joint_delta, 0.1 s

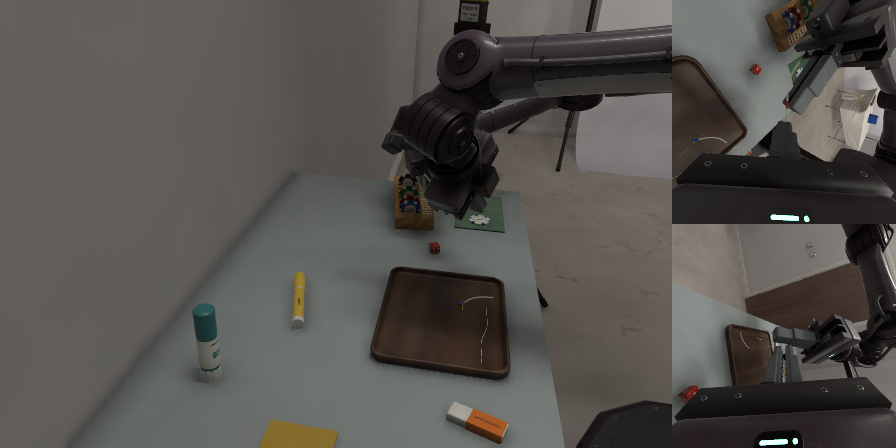R joints 83 2 -110 35 33 80 -152, 583 140 134, -43 89 -17, 11 23 97, 4. L joints 118 33 -131 68 -60 75 -75, 552 170 126, -29 -64 -71, -36 -61 70, 0. Torso joints 574. Camera 591 947 462, 19 -87 -44, -98 -22 0

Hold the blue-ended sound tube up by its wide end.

R500500500500500500500501 L496472491466483524531501
